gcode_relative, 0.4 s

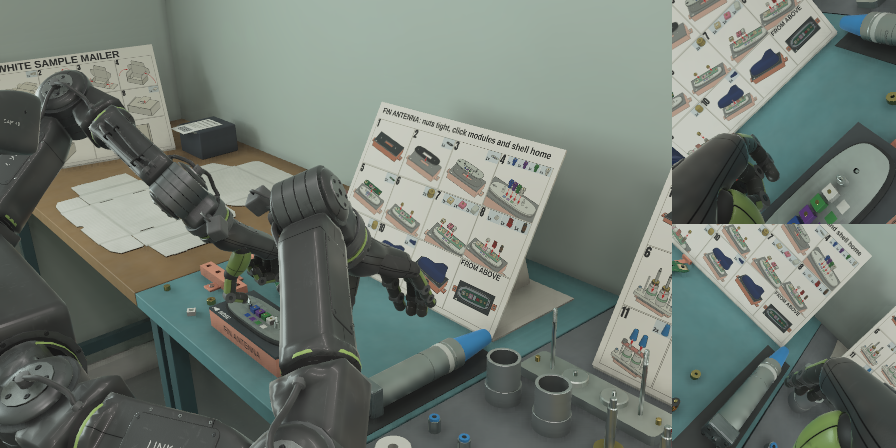R 409 -275 152, 0 1 -100, 98 18 1, 96, tips 15 -12 123, 21 106 124, 4 106 125, -13 107 122, -28 104 102. L 421 16 62, -2 -1 -100, -99 16 2, 30, tips 16 -16 107, 16 -78 108, 6 -43 74, -10 -40 66, -21 -39 59. Base. Camera -93 -928 641, 53 75 -40, 80 -59 -6

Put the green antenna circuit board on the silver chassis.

T1 G91 G1 X0.1 Y0.3 Z0.0
T2 G91 G1 X43.4 Y24.6 Z6.4 A-0.3 B-0.6 C-29.0 S30.3
